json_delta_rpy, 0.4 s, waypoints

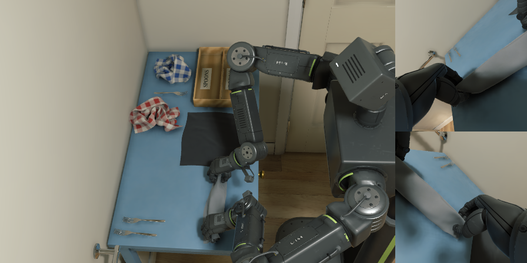R 446 -69 802, 11 0 -99, 99 -1 11, 14, tips 12 26 104, 18 53 105, 3 53 105, -11 50 102, -23 53 92. L 452 114 801, 11 0 -99, -99 1 -11, 13, tips 13 -27 104, 18 -52 105, 3 -53 105, -11 -53 103, -23 -54 92. Base. Camera 350 739 2154, 11 -60 -79, -99 -8 -8

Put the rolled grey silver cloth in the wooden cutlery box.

{"right": {"position": {"x": 0.0, "y": 0.0, "z": 4.0}, "rotation": {"roll": -0.1, "pitch": 2.0, "yaw": -0.1}, "grip": 0.31, "thumb": {"thumb_x": 0.1, "thumb_y": -6.6, "thumb_z": -0.2}, "index": {"index_x": 0.0, "index_y": 6.8, "index_z": 0.0}, "middle": {"middle_x": 0.0, "middle_y": 7.0, "middle_z": 0.0}, "ring": {"ring_x": 0.0, "ring_y": 9.8, "ring_z": 0.1}, "little": {"little_x": 0.1, "little_y": 9.2, "little_z": 0.1}}, "left": {"position": {"x": 0.0, "y": 0.0, "z": 2.0}, "rotation": {"roll": 0.3, "pitch": 2.0, "yaw": 0.0}, "grip": 0.29, "thumb": {"thumb_x": 0.1, "thumb_y": 7.8, "thumb_z": 0.2}, "index": {"index_x": 0.0, "index_y": -6.7, "index_z": 0.2}, "middle": {"middle_x": 0.0, "middle_y": -5.9, "middle_z": 0.0}, "ring": {"ring_x": 0.0, "ring_y": -6.7, "ring_z": 0.0}, "little": {"little_x": 0.0, "little_y": -7.8, "little_z": 0.0}}, "base": {"forward": 0.0, "left": -0.1, "turn_left": 0.0}}
